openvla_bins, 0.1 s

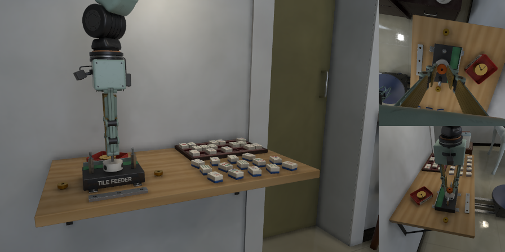R -225 56 805, 1 98 18, -36 -17 92, 33. Camera 312, 0 -98 -18

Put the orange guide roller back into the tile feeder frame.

128 130 128 128 128 128 40
